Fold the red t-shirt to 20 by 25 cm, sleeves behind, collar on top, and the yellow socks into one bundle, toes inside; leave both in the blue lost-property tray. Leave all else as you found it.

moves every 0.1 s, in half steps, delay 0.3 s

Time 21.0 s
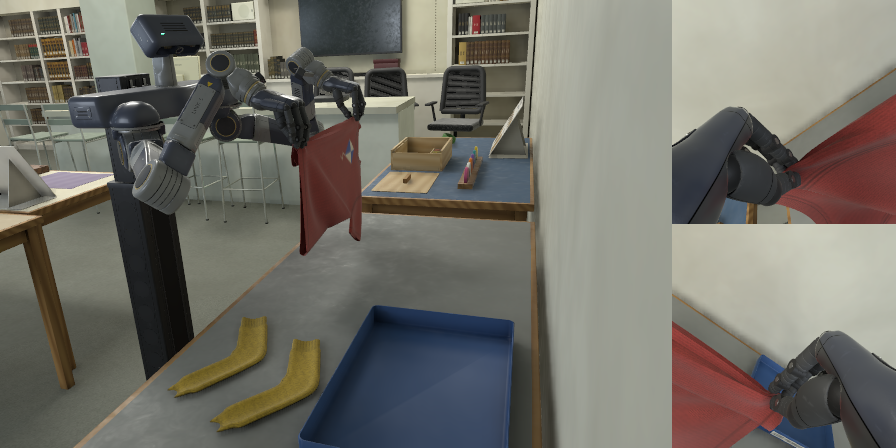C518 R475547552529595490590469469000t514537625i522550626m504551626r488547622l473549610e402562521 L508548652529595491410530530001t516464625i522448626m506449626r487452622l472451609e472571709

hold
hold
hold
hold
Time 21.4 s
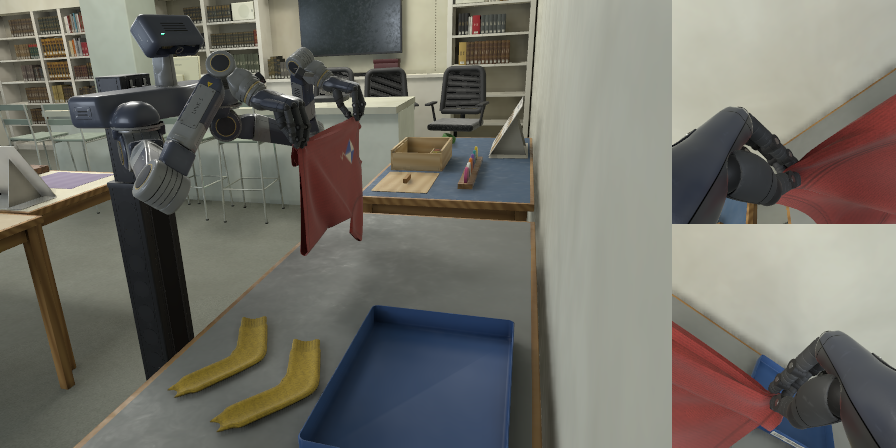C518 R475547552529595490590469470000t514537625i522550626m504551626r488547622l473549610e402562521 L508548652529595491410530530001t516464625i522448626m506449626r487452622l472451609e472571709

hold
hold
hold
hold
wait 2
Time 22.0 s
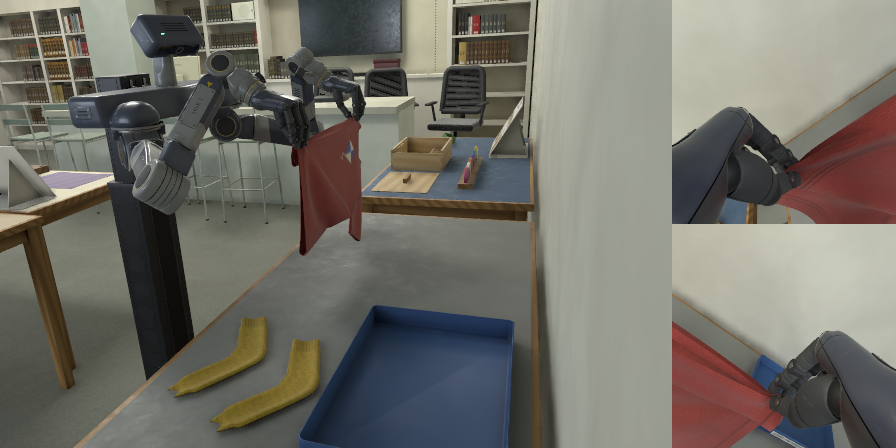C518 R475547552529595490590469470000t514537625i522550626m504551626r488547622l473549610e402562521 L508548652529595491410530530001t516464625i522448626m506449626r487452622l472451609e472571709

R506498499 L506498499e500498508
R513500495 L514498497e499494515
R523504491 L524500497e499490513
R531506490 L533500493498500498500e498494509
R538508486 L539500490
R542510485 L541502490
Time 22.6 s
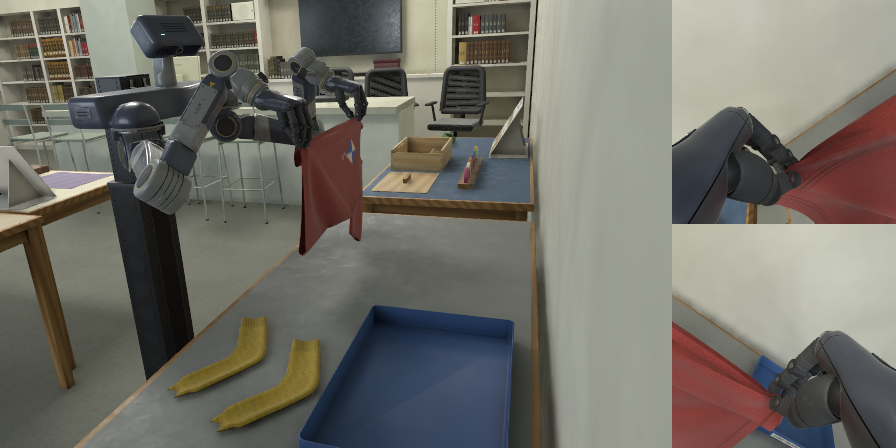C518 R476547551529595490590469470000t514537625i522550626m504551626r488547622l473549610e403562521 L510548651529595491410530531001t516464625i522448626m506449626r487452622l472451609e472569711

R542510485 L542502487
R540512486 L540502488
R538514486 L538504488
R538514486 L538508488
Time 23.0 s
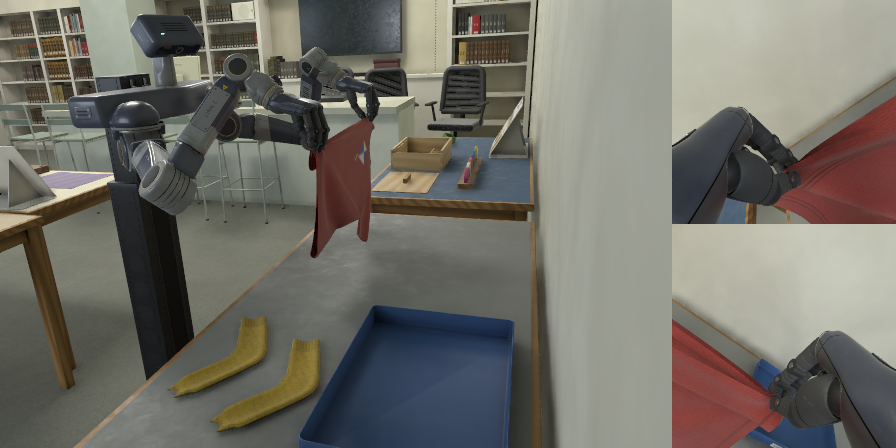C518 R486550548529595490590470470000t514537625i522550626m504551626r488547622l473549610e405563522 L520549649529595490410531530001t516464625i522448626m506449626r487452622l472451609e472568711

R538516486 L538510488
R538518488 L538512488
R538520488e509504506 L538514488
R538522486 L538516488
